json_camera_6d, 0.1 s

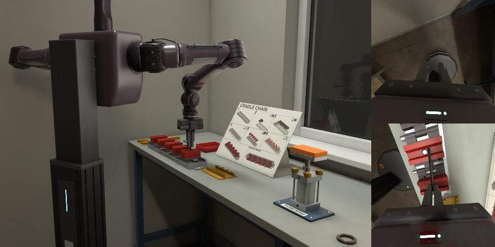R 22 96 1603, 0 98 17, 94 -6 35, 4. L -516 19 1796, -1 99 17, 100 -1 7, 26. Base. Camera 471, 0 -98 -17
{"right": {"position": [0.022, 0.096, 1.603], "rotation": [-0.353, -0.161, 0.921, 0.935, -0.064, 0.348], "gripper": 0.004}, "left": {"position": [-0.516, 0.019, 1.796], "rotation": [-0.075, -0.170, 0.983, 0.997, -0.008, 0.075], "gripper": 0.026}, "base": [0.000, 0.000, 0.000]}

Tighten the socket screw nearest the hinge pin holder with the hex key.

{"right": {"position": [0.021, 0.097, 1.602], "rotation": [-0.728, -0.117, 0.676, 0.686, -0.128, 0.717], "gripper": 0.000}, "left": {"position": [-0.516, 0.019, 1.796], "rotation": [-0.075, -0.170, 0.983, 0.997, -0.008, 0.075], "gripper": 0.026}, "base": [0.000, 0.000, 0.000]}
